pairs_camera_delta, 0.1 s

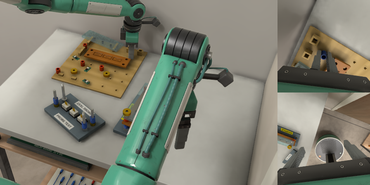R 79 70 836, -5 73 68, 15 68 -72, 110. L -30 -153 1469, -5 73 68, 1 68 -73, 16. Base. Camera 917, 5 -73 -68

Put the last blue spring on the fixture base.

R: position x=+0 y=+0 z=+0 | L: position x=+0 y=+0 z=-1 rotation rx=+0.2 ry=+0.0 rz=+0.0 grip=-3 | base forward=+0 left=+0 turn_left=+0.0
